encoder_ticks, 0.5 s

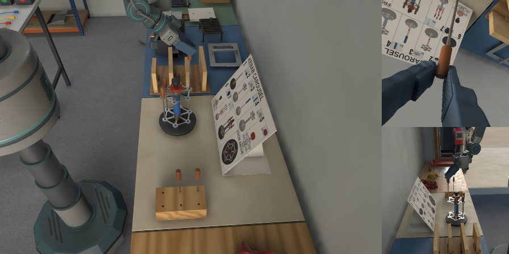R joints 9 45 116 1 -26 1, 672 -107 371, 69 -12 -72, 20 98 2, 14. Torso joints 531. Base. Camera 281 -894 944, 29 59 -75, 90 -44 1
2154,2565,3369,2061,1753,2064,14,531,0,0,2048

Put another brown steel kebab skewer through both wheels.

2154,2610,3357,2059,1720,2065,0,531,0,0,2048
